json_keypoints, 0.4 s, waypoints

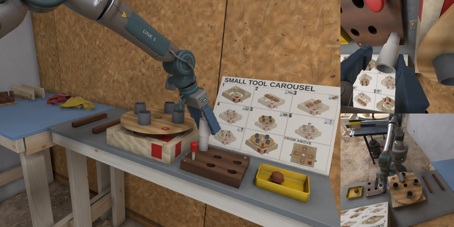R 756 -251 931, 44 -17 -88, 35 94 -1, 59. Camera 102 -562 1182, 79 55 -28, 58 -82 4
{"arm": {"points": [703.4, -230.4, 1036.6, 742.2, -287.8, 931.0, 769.5, -214.0, 930.3]}}

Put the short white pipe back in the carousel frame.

{"arm": {"points": [703.8, -231.0, 1036.1, 749.2, -269.9, 930.2, 762.9, -233.7, 929.9]}}
